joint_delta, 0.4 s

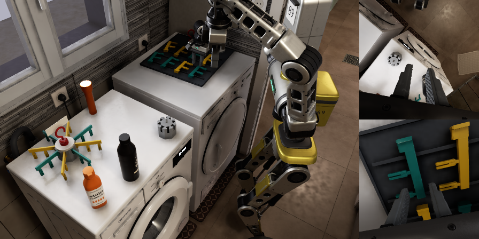R joints 122 72 -124 97 -83 84 -43, 428 -418 1004, 4 -2 -100, 90 -43 4, 34. L joints 167 14 -143 60 159 -115 26, 363 178 1396, 0 0 -100, 0 100 0, 24. Torso joints 429. Base. Camera 401 1005 1915, 6 -72 -69, -100 -9 0

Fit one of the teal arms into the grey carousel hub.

R486497498494503489497500 L500500500500500500500500 B500500500
